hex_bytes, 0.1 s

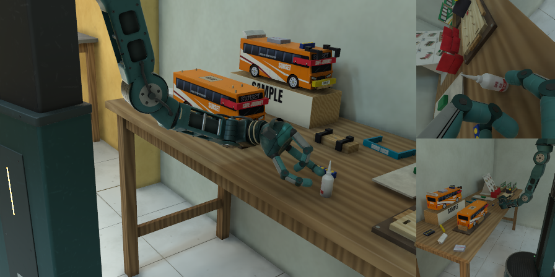R 263 424 926, 74 42 -53, -34 91 25, 54, tips 0 28 106, 34 19 152, -34 19 152. Base. Camera 481, 1 36 93, 100 -3 0

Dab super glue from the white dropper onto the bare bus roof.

80080385B800800800A14800800800800800800800800800800800800
